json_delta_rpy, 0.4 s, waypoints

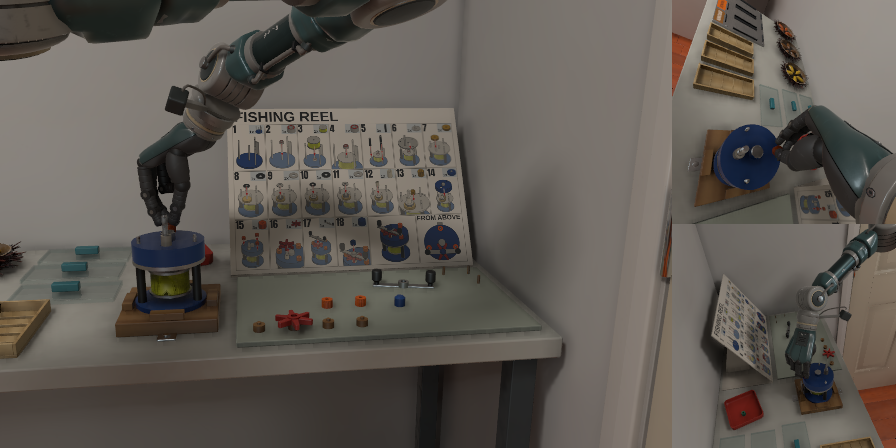R 542 -210 137, -1 0 -100, 49 87 0, 3, tips 14 39 124, 21 58 127, 4 55 126, -10 40 66, -21 40 59. Base. Camera -368 -321 361, 96 -14 -26, -14 -99 1

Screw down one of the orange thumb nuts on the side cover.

{"arm": {"position": {"x": -0.4, "y": -1.3, "z": 7.0}, "rotation": {"roll": -0.2, "pitch": 0.0, "yaw": 37.3}, "thumb": {"thumb_x": -0.1, "thumb_y": 0.2, "thumb_z": -0.8}, "index": {"index_x": 0.6, "index_y": -0.8, "index_z": -0.8}, "middle": {"middle_x": -0.4, "middle_y": -0.1, "middle_z": -1.1}, "ring": {"ring_x": -0.1, "ring_y": 0.0, "ring_z": -0.7}, "little": {"little_x": 0.3, "little_y": 0.0, "little_z": 0.0}}, "base": {"forward": 0.0, "left": 0.1, "turn_left": 0.0}}
